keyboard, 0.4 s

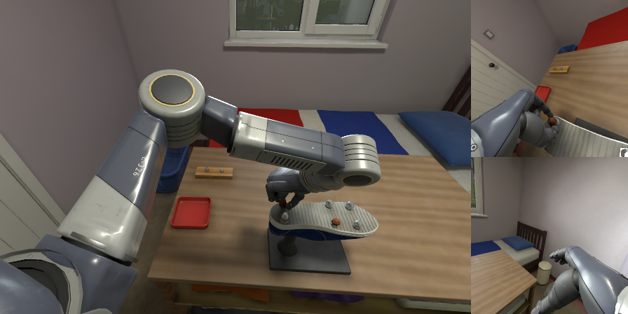R 564 263 -20, 15 79 60, 87 -39 30, 96, tips 15 -12 123, 21 106 124, 4 106 125, -13 107 122, -28 104 102. L 120 441 364, 0 100 0, 74 0 -68, 8, tips 15 -30 124, 16 -62 126, 6 -45 63, -10 -42 56, -22 -41 51. Base. Head 22 39. Camera 636, 0 63 78, 100 0 0

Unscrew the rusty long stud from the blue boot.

L> e44 z5 thumb 0 1 0 index 0 -3 0 middle 0 1 9 ring 1 3 7 little 0 2 7
